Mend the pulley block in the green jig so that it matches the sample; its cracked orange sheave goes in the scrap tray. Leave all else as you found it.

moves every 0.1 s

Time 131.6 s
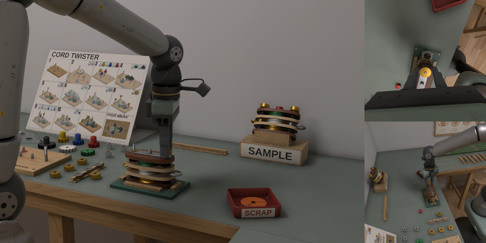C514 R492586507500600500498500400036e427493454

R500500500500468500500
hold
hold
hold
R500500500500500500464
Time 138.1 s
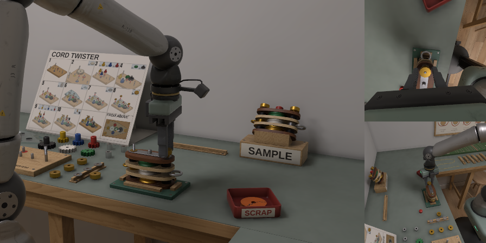C514 R492587507500600500485500401035e427493454

R500500500500445500500
R500500499500448500500
R500500500500468500500
hold
R500500500500498500500
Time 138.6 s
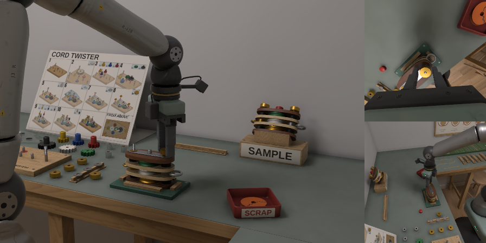C514 R492587507500600500543500410035e427493454

hold
hold
R500500500500501500465
hold
hold
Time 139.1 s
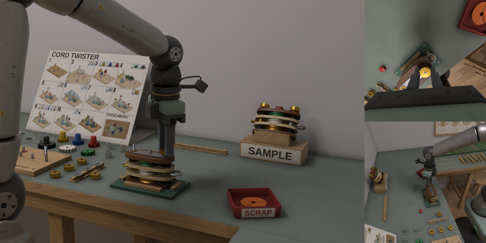C514 R492587507500600500543500410025e427493454

hold
R500500500501504500500
R500500500501524500500
R500500500500546500500
R500500500500556500500
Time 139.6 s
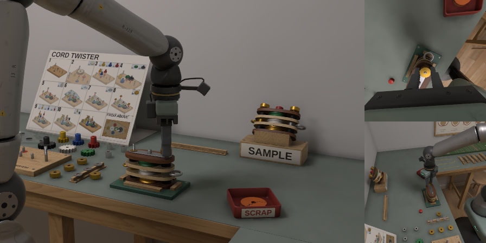C514 R492587507500600500497500400025e427493454

R500500500501558500500
R500500500500558500500
R500501500500558500500
R500501500500558500500
R500500500500557500500
